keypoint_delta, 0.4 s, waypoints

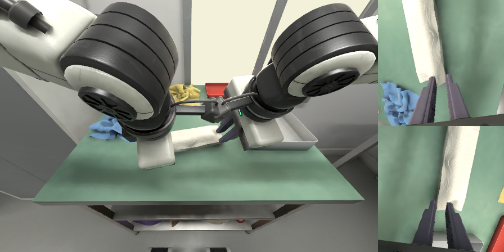R 97 266 249, -10 90 43, -20 -45 87, 18. L -70 266 211, -10 90 43, 20 44 -87, 18. Base. Head 0 43. Camera 357, 0 68 73, 100 0 0

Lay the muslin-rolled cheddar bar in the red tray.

R486490529510514455500507499 L448485508510512460509516482 B500500500
